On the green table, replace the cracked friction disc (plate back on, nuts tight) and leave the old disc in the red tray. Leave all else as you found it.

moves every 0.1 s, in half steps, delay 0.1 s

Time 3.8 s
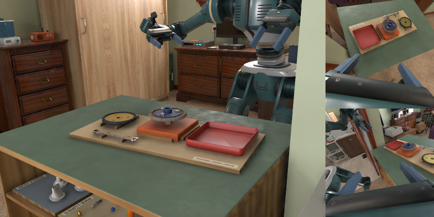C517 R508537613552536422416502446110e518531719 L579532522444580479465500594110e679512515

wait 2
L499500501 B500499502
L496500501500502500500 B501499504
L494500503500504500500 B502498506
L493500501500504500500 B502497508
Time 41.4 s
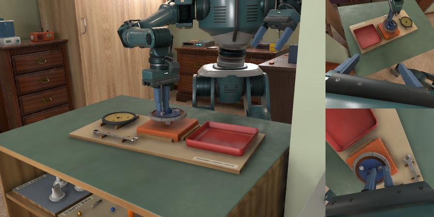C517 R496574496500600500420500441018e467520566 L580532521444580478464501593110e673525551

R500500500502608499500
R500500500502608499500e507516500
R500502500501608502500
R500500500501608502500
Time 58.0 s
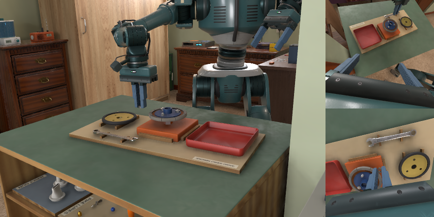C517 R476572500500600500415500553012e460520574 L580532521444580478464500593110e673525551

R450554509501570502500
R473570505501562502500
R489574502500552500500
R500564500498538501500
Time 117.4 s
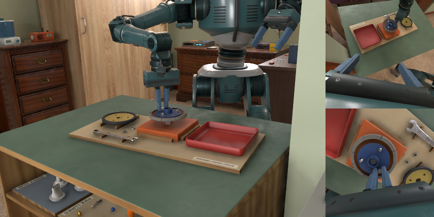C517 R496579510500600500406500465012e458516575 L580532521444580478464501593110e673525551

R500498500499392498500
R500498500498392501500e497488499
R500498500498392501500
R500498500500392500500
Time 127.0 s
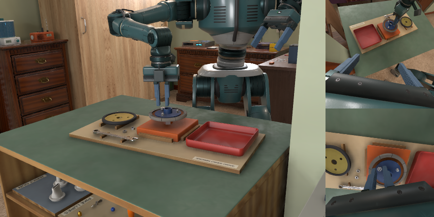C517 R496575511500600500597500475018e457510574 L580532521444580478464501593110e673525551

R498502501502610499500
R500500500500610500500
R500500500500610500500e498496501
R500500500500612500500
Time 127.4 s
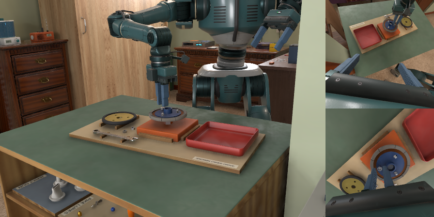C517 R496575511500600500548500412018e457511574 L580532521444580478464501593110e673525551

R498500501502612499500
R500500500502610499500
R500500500500610500500
R500500500500612500500
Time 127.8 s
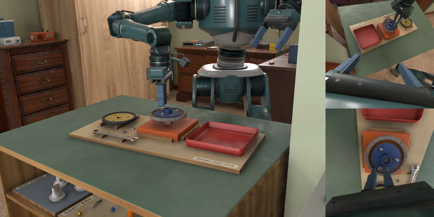C517 R496575511500600500468500405018e457511574 L580532521444580478464501593110e673525551

R500500500500612500500
R500500500500610500500
R500500500502610499500
R500502500502612499500
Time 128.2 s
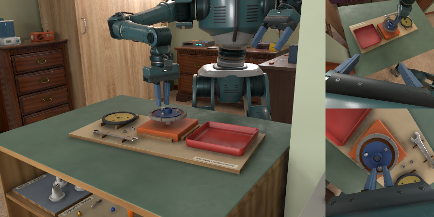C517 R496575511500600500408500460018e457513575 L580532521444580478464501593110e673525551

R500500500500610500500
R500500500500610500500
R500500500502612499500e500500500
R500500500502612499500
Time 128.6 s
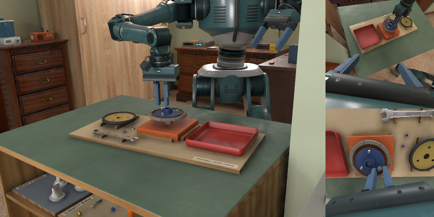C517 R496575511500600500409500541018e457515575 L580532521444580478464501593110e673525551

R500500500501610502500
R500500500501610502500
R500500500500612500500
R500500500502612499500
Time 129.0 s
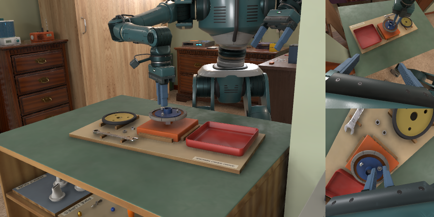C517 R496575510500600500468500595018e457515575 L580532521444580478464500593110e673525551

R500500500502612499500
R500508500500594500500
R500520500500562500500
R500522500500534500500
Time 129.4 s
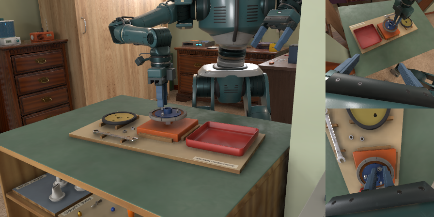C517 R496576511500600500540500592018e457517575 L580532521444580478464501593110e673525551

R500512500500514500500
hold
hold
R500500500500498500489
hold
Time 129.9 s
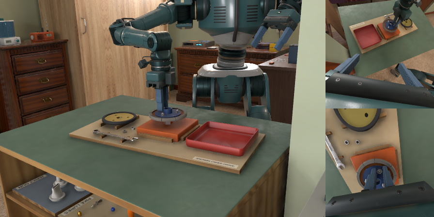C517 R496578511500600500549500587018e458519576 L580532521444580478464501593110e673525551

R500500500500500500500
hold
R500500500500476500500
R500500500500434500500
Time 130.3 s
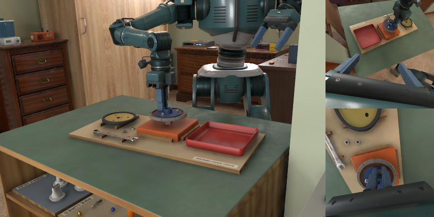C517 R496578510500600500547500588012e458519575 L580532521444580478464501593110e673525551

R500498500500404500500
R500498500500394500500e497488499
R501498502500392500500
R501498502498392501500
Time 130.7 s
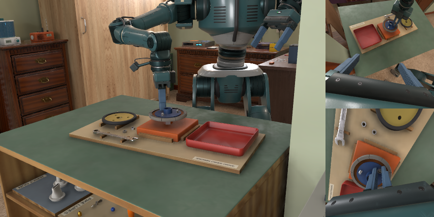C517 R496578510500600500479500598012e458517575 L580532521444580478464500593110e673525551

R501498502498392501500
R501498502500392500500
R501498502500392500500
R501498502500392500500
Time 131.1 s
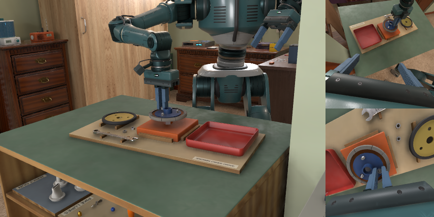C517 R496578510500600500415500553012e457516575 L580532521444580478464500593110e673525551

R501498502500392500500
R501498502500392500500e497486499
R501498502500392500500
R501498502500392500500
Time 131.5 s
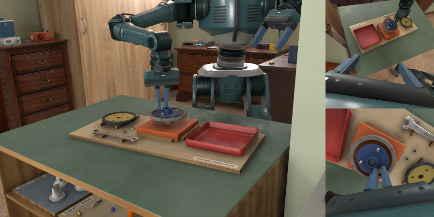C517 R496578510500600500403500475012e457514575 L580532521444580478464500593110e673525551

R501498502500392500500
R500498500500392500500
R500498500500392500500
R500498500499392498500
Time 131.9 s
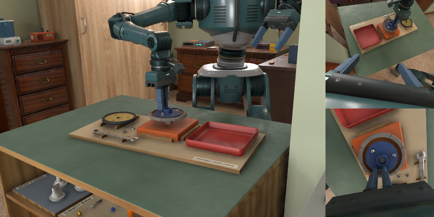C517 R496578510500600500451500413012e457513574 L580532521444580478464500593110e673525551

R500498500499392498500
R500498500498392501500
R500498500498392501500
R500498500498392501500
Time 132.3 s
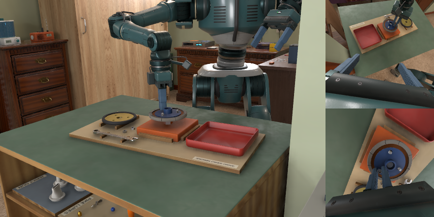C517 R496578511500600500529500404012e457512574 L580532521444580478464500593110e673525551

R500498500500392500500e499488498
R500498500500392500500
R500498500500392500500
R500498500497392499500
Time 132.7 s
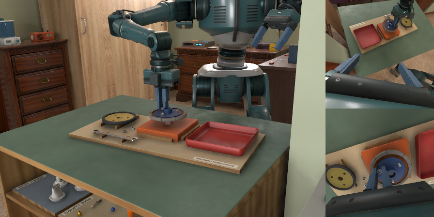C517 R496578511500600500589500455012e457511574 L580532521444580478464501593110e673525551

R500498500497416499500
R500498500500460500500
hold
hold
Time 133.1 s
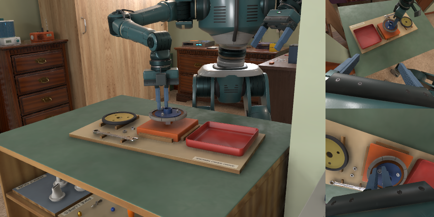C517 R496578511500600500600500501012e457510574 L580532521444580478464501593110e673525551

R500498500500500500500
hold
R500498500500500500510
R500498500500500500506
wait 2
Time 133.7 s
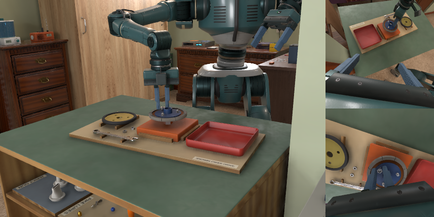C517 R496578511500600500600500501018e457510574 L580532521444580478464501593110e673525551

R500496500500508500500
R500484500500522500500
R500480500500548500500
R500488500500582500500
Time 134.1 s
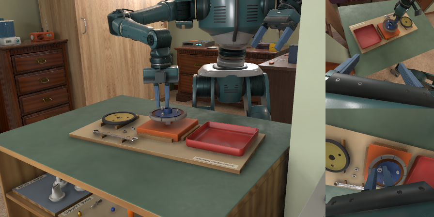C517 R496575510500600500599500489018e457510574 L580532521444580478464501593110e673525551

R500498500502602499500
R500502500502610499500
R500502500502612499500
R500500500500612500500e500500500
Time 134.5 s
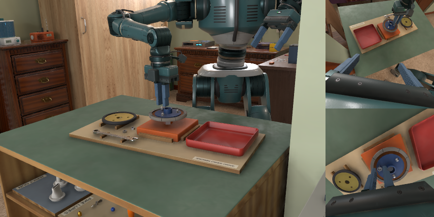C517 R496575511500600500565500424018e457510574 L580532521444580478464501593110e673525551

R500500500500610500500
R500500500500612500500
R500500500502612499500
R501500502502610499500
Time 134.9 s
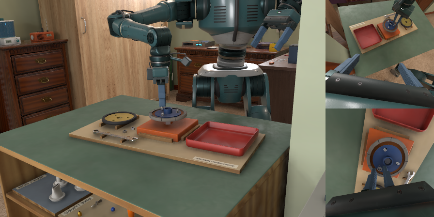C517 R496575510500600500487500401018e457511574 L580532521444580478464501593110e673525551

R500500500500610500500
R500500500500612500500
R500500500502612499500e498496501
R500500500502610499500
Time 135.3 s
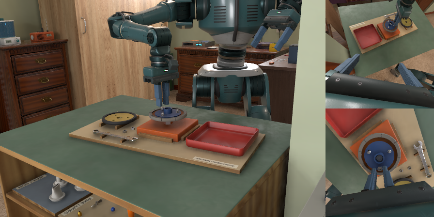C517 R496575511500600500418500442018e457512575 L580532521444580478464501593110e673525551

R498500501500610500500
R498500501501610502500
R500500500503612501500
R502500499502612499500
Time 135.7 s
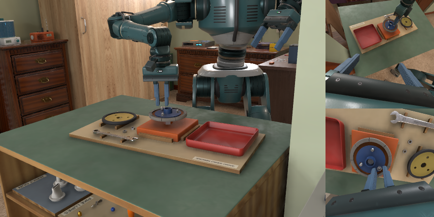C517 R495575511500600500402500521018e457513575 L580532521444580478464501593110e673525551

R500500500500612500500
R500500500500610500500
R500500500500610500500
R500500500500612500500
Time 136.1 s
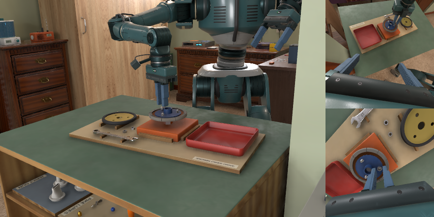C517 R496575511500600500449500586018e457514575 L580532521444580478464501593110e673525551

R500500500502612499500
R500500500502612499500
R500506500502594499500
R500518500500564500500
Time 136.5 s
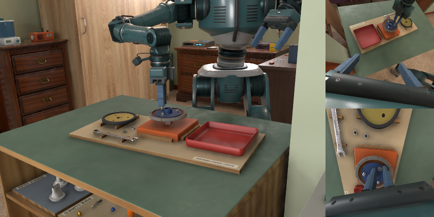C517 R496575510500600500529500596018e457516575 L580532521444580478464501593110e673525551

R500520500500534500500
R500512500
R500502500500502500500
hold
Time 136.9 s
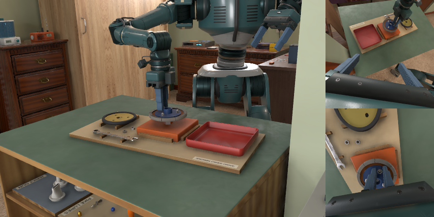C517 R496578511500600500549500587018e458518576 L580532521444580478464501593110e673525551

R500500500500500500489
R500500500
hold
hold
R500500500500476500500e499492498
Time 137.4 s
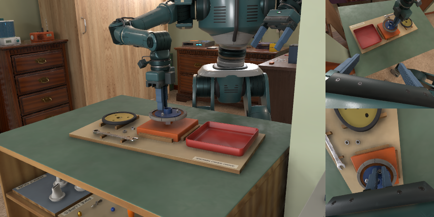C517 R496578511500600500549500587012e457518576 L580532521444580478464501593110e673525551

R500498500500434500500
R502498499500404500500
R503496501498394501500
R501496502498392501500
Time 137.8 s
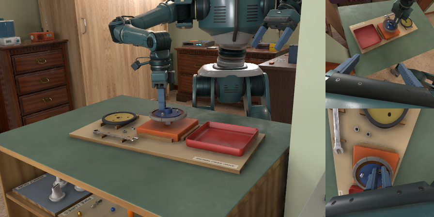C517 R495578510500600500500500600012e457517575 L580532521444580478464501593110e673525551

R501496502500392500500
R501494502500392500500
R501494502500392500500
R501494502500392500500
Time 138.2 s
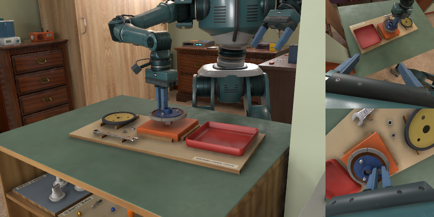C517 R495578510500600500427500569012e457516575 L580533521444580478464500593110e673525551

R501492502500392500500e497486499
R501492502499416498500e496484500
R501498502500460500500e498496501
hold
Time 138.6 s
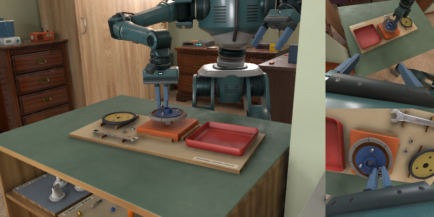C517 R496577511500600500400500509012e457513574 L580532521444580478464501593110e673525551

hold
hold
R500494500
R500486500
R498480501
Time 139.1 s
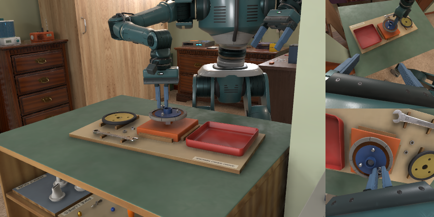C517 R496576511500600501400500508012e457513574 L580532521444580478464501593110e673525551

R494482506
R482488517500504500500
R469494535500506500500
R455500553500510500500
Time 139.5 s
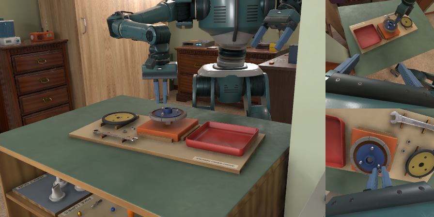C517 R494573512500600500400500509012e455512576 L580532521444580478464500593110e673525551

R445508563500512500500
R449528556500514500500
R461550544500514500500
R478568525500514500500
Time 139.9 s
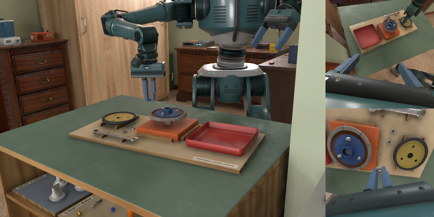C517 R484575524500600500402500518012e447511589 L580532522444580478464501593110e673525551

R490578511500512500500
R497570502500508500500
R500550500500506500500
R502530499
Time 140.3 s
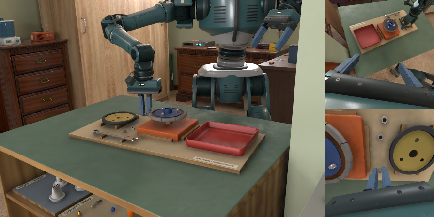C517 R481590528500600500403500526012e447515592 L580532521444580478464500593110e673525551

R500516500
hold
hold
R500502500500500500510 L489504497500498500460
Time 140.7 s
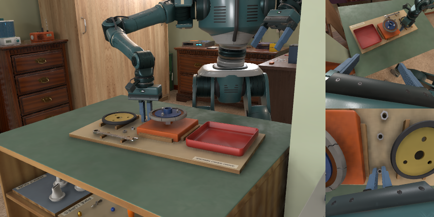C517 R481594528500600500404500527012e448517591 L580532521444580478464501593110e673525551

R500500500500500500508 L475510496498496501460
R500494500 L454518493499492503460
R498484501 L437526488499488503460
R499464498500504500500 L420532487498484504460
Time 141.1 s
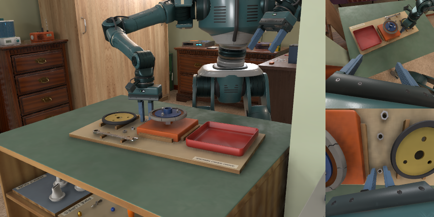C517 R481594528500600500404500527020e448517592 L574535521444580476461501592089e669527549

R495442496500510500540e491474505 L410538486496482505460
R487424489500516500540e492468502 L403540486496480505465
R474418480500520500540 L402540484497480507500
R462422471500522500540 L402540484497480507500
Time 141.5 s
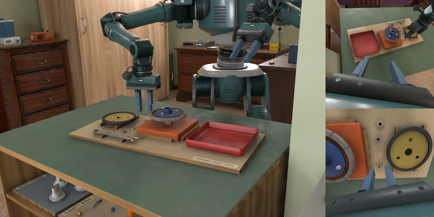C517 R479583527500600500406500534033e446512592 L556543517446578467450501586053e653532544

R457434467502522499500 L404542483496480505500e408526499
R466452474502516499500 L402540484496482505500e404524503
R477470481500510500500 L402540484497482507500e405518508
R488486491 L405540485497480507500e408514513
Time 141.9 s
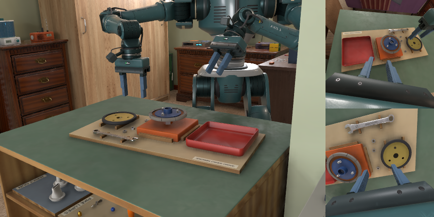C517 R471568521500600500412500548069e446508591 L534551514448575458438501578036e633537543

L407540485496480505500e409510519
L416538487498484504500
L428530489498486504500
L451522492498490504500
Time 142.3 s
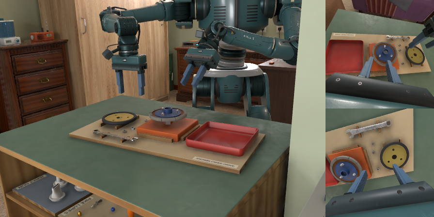C517 R470567519500600500413500549073e446507591 L514560511452572450428501569036e613538546

L469514495499494503500
L486506497
hold
hold
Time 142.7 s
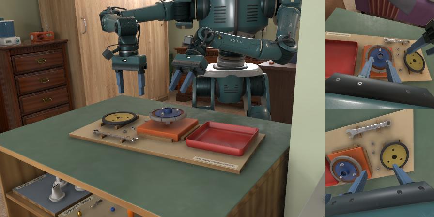C517 R470567519500600500413500549073e446507591 L507563510454571447424500566036e605538549

hold
hold
L495508496
L490516492
L480528486
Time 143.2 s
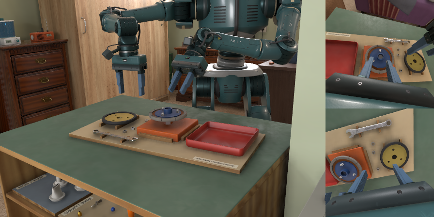C517 R470567519500600500413500549073e446507591 L506564509454571447424500565036e605538549

L474538480
L473540479
L479536480
L484530484
